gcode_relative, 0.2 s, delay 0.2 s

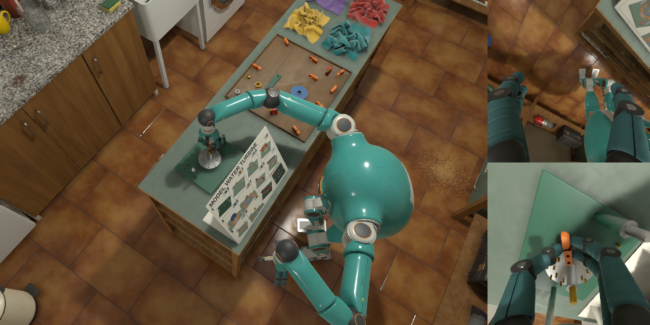R 651 -246 64, -2 1 -100, -99 17 2, 10, tips 0 -17 146, 12 10 147, -12 12 147. L 387 311 170, -1 0 -100, 0 -100 0, 126, tips 0 75 145, 12 -74 147, -12 -74 147. Base. Camera 557 521 1520, -3 -42 -91, -100 3 2

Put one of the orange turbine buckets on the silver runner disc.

T1 G91 G1 X0.0 Y-0.3 Z4.8 A0.0 B0.0 C0.0 S15.4
T1 M100 (index) 0.0 3.1 0.0
T1 M100 (middle) 0.0 1.3 0.0
